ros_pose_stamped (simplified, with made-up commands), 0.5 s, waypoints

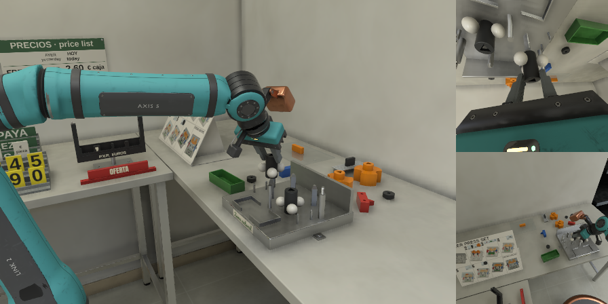R 515 184 153, 38 48 -79, -78 62 0, 31. Camera 341 -631 446, 7 95 -32, 100 -9 -3
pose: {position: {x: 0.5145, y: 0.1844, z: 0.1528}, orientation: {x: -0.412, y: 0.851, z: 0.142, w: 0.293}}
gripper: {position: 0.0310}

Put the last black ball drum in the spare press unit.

pose: {position: {x: 0.5146, y: 0.1869, z: 0.1408}, orientation: {x: -0.412, y: 0.851, z: 0.143, w: 0.293}}
gripper: {position: 0.0213}
